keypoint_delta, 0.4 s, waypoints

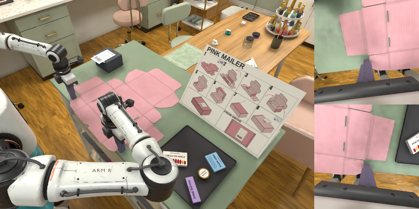R -146 764 461, 3 100 -4, 68 -5 -73, 0. L -420 763 760, -4 100 4, 68 5 -73, 0. Base. Camera 776, 0 74 68, 100 0 0

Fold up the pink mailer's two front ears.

R498494507497501505497502505 L503495494506501499506502499 B501500500
